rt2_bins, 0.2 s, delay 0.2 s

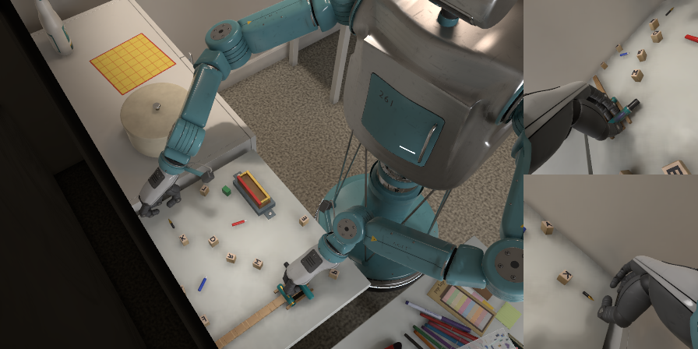R 662 -271 50, 0 0 -100, 99 -16 0, 10, tips 17 29 107, 18 64 107, 7 44 74. L 539 81 22, 1 0 -100, -99 17 -1, 14, tips 15 -33 124, 25 -61 125, 7 -63 125. Base. Camera 833 294 1020, -36 -41 -84, -73 68 -2

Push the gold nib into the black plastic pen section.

0 128 128 128 128 128 128 229 128 128 128 128 128 128 128 128 128 128 128 128 128 128 128 255 130 112 121 127 136 125 127 135 124 128 128 128
